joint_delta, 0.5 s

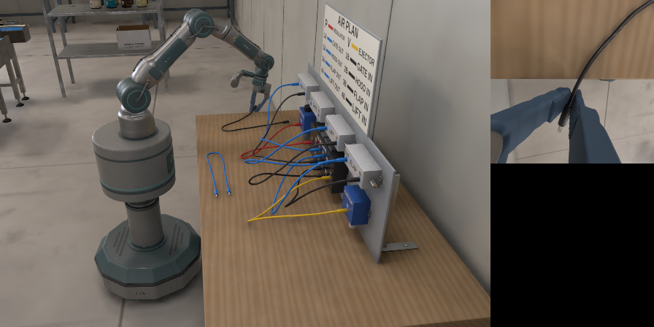R joints -26 44 85 -1 65 -55, 544 241 788, -22 -12 -97, -97 16 20, 5. Torso joints 50. Base. Camera 487 -1783 1663, 1 87 -50, 100 -1 -1

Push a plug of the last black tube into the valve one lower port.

R503474493499532496495 B500500500
